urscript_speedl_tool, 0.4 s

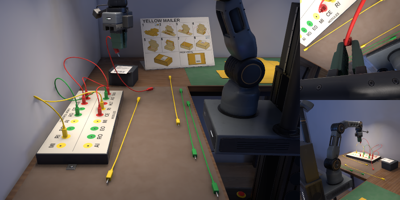R -101 180 883, 1 100 -1, 48 0 88, 11. Base. Camera 442, 0 40 92, 100 0 0

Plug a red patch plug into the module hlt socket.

speedl(in_tool([0.071, 0.028, 0.202, 0.19, 0.86, -0.90]), a=5)
rq_move(255)
set_base([0.000, 0.000, 0.000])
